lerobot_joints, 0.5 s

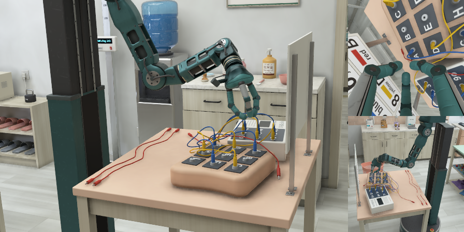R joints -8 17 100 -51 -83 -111, 566 -55 196, 35 -20 -92, -35 88 -32, 18, tips 0 -17 152, 15 9 152, -15 9 152. Torso joints 794. Base. Camera 912 -1449 552, -39 89 -24, 92 39 -4
{"j1.pos": -7.9, "j2.pos": 17.4, "j3.pos": 100.3, "j4.pos": -51.4, "j5.pos": -83.1, "j6.pos": -111.4, "grip.pos": 12, "thumb_x.pos": 0.0, "thumb_y.pos": -16.9, "thumb_z.pos": 152.2, "index_x.pos": 15.0, "index_y.pos": 8.7, "index_z.pos": 152.3, "middle_x.pos": -14.8, "middle_y.pos": 8.5, "middle_z.pos": 152.4, "t1.pos": 794.5, "forward.pos": 0.0, "left.pos": 0.0, "turn_left.pos": 0.0}

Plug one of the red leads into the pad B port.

{"j1.pos": -18.7, "j2.pos": 11.7, "j3.pos": 84.9, "j4.pos": -76.1, "j5.pos": -62.3, "j6.pos": -100.3, "grip.pos": 12, "thumb_x.pos": 0.0, "thumb_y.pos": -17.0, "thumb_z.pos": 152.2, "index_x.pos": 14.9, "index_y.pos": 9.0, "index_z.pos": 152.3, "middle_x.pos": -15.2, "middle_y.pos": 8.2, "middle_z.pos": 152.1, "t1.pos": 794.5, "forward.pos": 0.0, "left.pos": 0.0, "turn_left.pos": 0.0}
